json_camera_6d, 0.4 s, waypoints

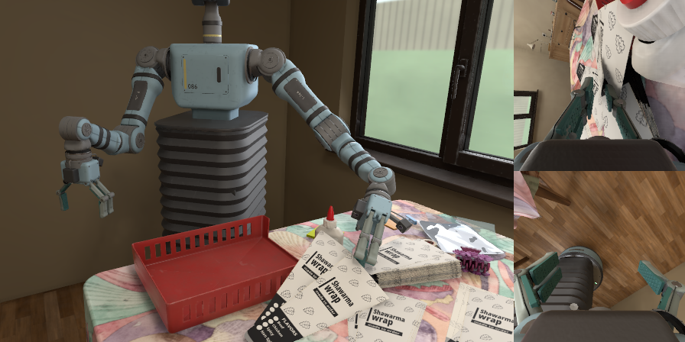R -467 113 1060, -1 96 28, -97 -8 24, 120. L 224 182 818, -38 67 -64, -15 64 75, 20. Camera 466, 1 -96 -28
{"right": {"position": [-0.467, 0.113, 1.060], "rotation": [-0.253, 0.270, -0.929, -0.967, -0.083, 0.240], "gripper": 0.120}, "left": {"position": [0.224, 0.182, 0.818], "rotation": [-0.914, -0.379, 0.141, -0.149, 0.640, 0.754], "gripper": 0.020}}

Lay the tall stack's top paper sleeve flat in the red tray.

{"right": {"position": [-0.467, 0.113, 1.060], "rotation": [-0.253, 0.270, -0.929, -0.967, -0.083, 0.240], "gripper": 0.120}, "left": {"position": [0.220, 0.183, 0.815], "rotation": [-0.915, -0.379, 0.141, -0.149, 0.640, 0.754], "gripper": 0.000}}
